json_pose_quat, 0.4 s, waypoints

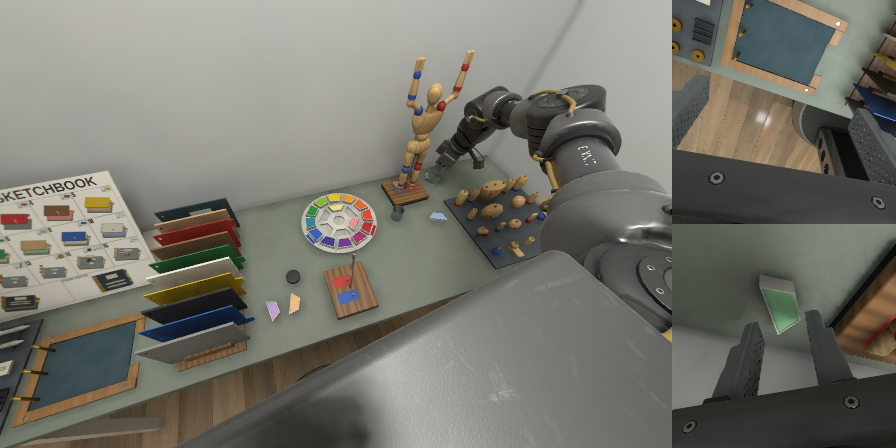R 587 -633 43, 27 15 -95, -49 87 0, 34. L 456 440 310, 0 0 -100, 0 -100 0, 110. Base. Head -25 53. Camera 117 -31 638, 54 -25 -80, -42 -91 0
{"right": {"position": [0.587, -0.633, 0.043], "rotation": [0.151, -0.249, 0.956, 0.039], "gripper": 0.034}, "left": {"position": [0.456, 0.440, 0.310], "rotation": [0.000, -1.000, 0.000, 0.000], "gripper": 0.110}, "base": [0.000, 0.000, 0.000], "head": [-0.434, 0.927]}

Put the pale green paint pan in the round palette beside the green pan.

{"right": {"position": [0.586, -0.632, 0.025]}, "head": [-0.433, 0.927]}
